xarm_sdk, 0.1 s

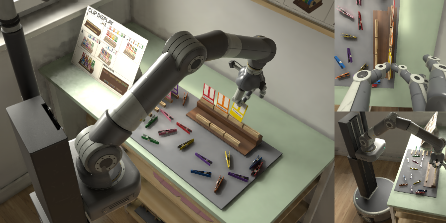R 706 74 180, -4 15 -99, 98 21 -1, 0, tips 0 -10 176, 30 94 176, 0 10 178, -30 94 176. Base. Camera -231 -852 1361, 38 61 -69, 84 -54 0
arm.set_servo_cartesian([706.3, 73.7, 179.7, -179.6, -8.9, 101.8])
arm.set_gripper_position(0)
arm.move_thumb(0.0, -9.9, 175.6)
arm.move_index(30.3, 94.1, 176.2)
arm.move_middle(0.0, 9.6, 177.5)
arm.move_ring(-30.3, 94.5, 175.9)
base.move(0.0, 0.0, 0.0)

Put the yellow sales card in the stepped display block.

arm.set_servo_cartesian([711.0, 73.4, 173.6, -180.3, -8.9, 102.0])
arm.set_gripper_position(1)
arm.move_thumb(0.0, -2.6, 172.8)
arm.move_index(30.3, 94.9, 176.2)
arm.move_middle(0.0, -1.3, 172.6)
arm.move_ring(-30.3, 94.6, 175.8)
base.move(0.1, 0.0, 0.0)
